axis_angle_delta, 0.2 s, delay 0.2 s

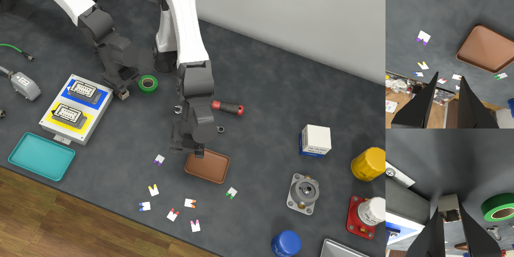R 219 215 18, 16 38 -91, -92 40 1, 26. L 359 480 99, 37 7 -93, -25 97 -3, 35. Camera 770 551 998, -46 -7 -88, -35 93 11

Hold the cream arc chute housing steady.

right position: -1.3 0.3 -0.2; rotation: 0.24 0.78 0.58 1.8; gripper: 5.1
left position: 0.0 0.0 0.0; rotation: 0.47 -0.20 -0.86 0.1
